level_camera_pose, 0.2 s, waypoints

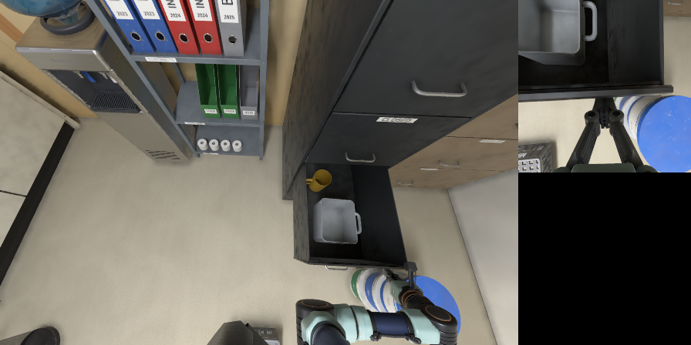R 479 789 -96, 14 90 41, 99 -13 -5, 0. Base. Head -50 69. Camera 1440, 0 93 36, 100 0 0
R620697226514590541599487495000 B500500500 E500500

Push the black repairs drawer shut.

R620697240512588545599488495000 E499500
